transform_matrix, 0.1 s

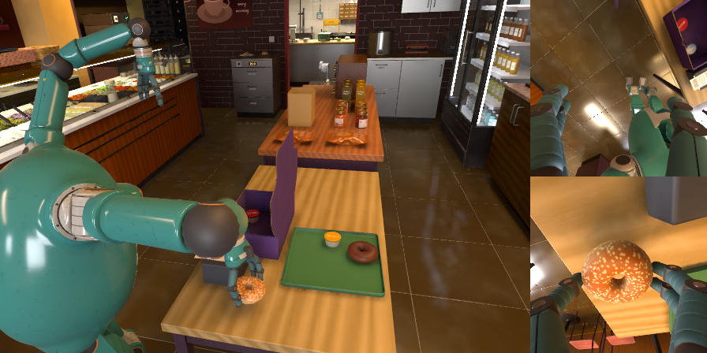R 319 -362 67, 9 -19 -98, 91 42 1, 86, tips 0 -54 146, 12 49 147, -12 49 147. L 395 283 466, 0 0 -100, 0 -100 0, 126, tips 0 75 145, 12 -74 147, -12 -74 147. Base. Camera -91 -983 751, 56 71 -43, 77 -63 -4
right matrix: -0.408 0.908 0.091 0.319 0.889 0.418 -0.186 -0.362 -0.207 0.006 -0.978 0.067; gripper: 0.086; thumb: 0.000 -0.054 0.146; index: 0.012 0.049 0.147; middle: -0.012 0.049 0.147
left matrix: 1.000 -0.001 0.003 0.395 -0.001 -1.000 0.000 0.283 0.003 0.000 -1.000 0.466; gripper: 0.126; thumb: 0.000 0.075 0.145; index: 0.012 -0.074 0.147; middle: -0.012 -0.074 0.147
base: 0.000 0.000 0.000

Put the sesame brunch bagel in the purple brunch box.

right matrix: -0.425 0.902 0.074 0.323 0.890 0.431 -0.146 -0.352 -0.164 0.004 -0.986 0.113; gripper: 0.069; thumb: 0.000 -0.044 0.146; index: 0.012 0.040 0.147; middle: -0.012 0.041 0.147
left matrix: 1.000 0.000 0.003 0.395 0.000 -1.000 0.000 0.283 0.003 0.000 -1.000 0.466
